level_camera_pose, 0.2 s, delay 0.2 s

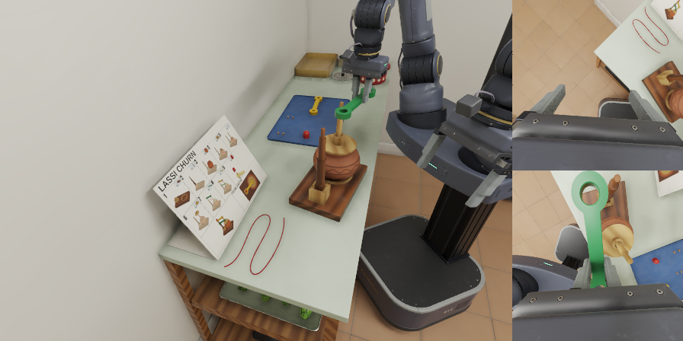R 271 410 817, 0 100 1, -74 0 67, 21. L 327 398 426, -33 94 -11, -31 0 95, 110. Base. Camera 781, -6 63 78, 100 9 0
R568603454500600501426500567021 L582600356467594489469500595110 B500500500

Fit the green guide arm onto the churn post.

R568604449500600500416500554000
